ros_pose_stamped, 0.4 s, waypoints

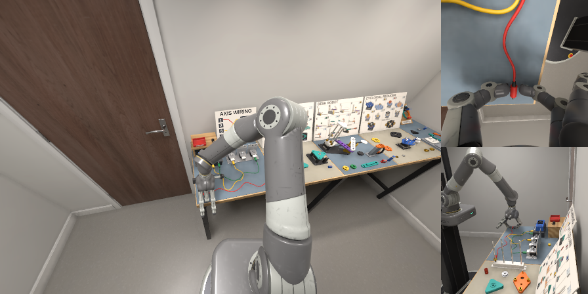R 434 247 856, -9 5 -99, -98 -21 8, 16, tips 0 -21 158, 30 122 159, 0 18 161, -30 124 157. Camera 21 157 1654, 71 0 -71, 1 -100 0
pose: {position: {x: 0.4336, y: 0.2472, z: 0.8563}, orientation: {x: 0.775, y: -0.630, z: -0.053, w: 0.008}}
gripper: {position: 0.0160}
thumb: {thumb_x: 0.0000, thumb_y: -0.0209, thumb_z: 0.1576}
index: {index_x: 0.0303, index_y: 0.1224, index_z: 0.1591}
middle: {middle_x: 0.0000, middle_y: 0.0185, middle_z: 0.1607}
ring: {ring_x: -0.0303, ring_y: 0.1242, ring_z: 0.1572}

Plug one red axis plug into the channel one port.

pose: {position: {x: 0.4337, y: 0.2470, z: 0.8564}, orientation: {x: 0.775, y: -0.629, z: -0.053, w: 0.008}}
gripper: {position: 0.0053}
thumb: {thumb_x: 0.0000, thumb_y: -0.0159, thumb_z: 0.1576}
index: {index_x: 0.0303, index_y: 0.1244, index_z: 0.1571}
middle: {middle_x: 0.0000, middle_y: 0.0125, middle_z: 0.1597}
ring: {ring_x: -0.0303, ring_y: 0.1238, ring_z: 0.1577}
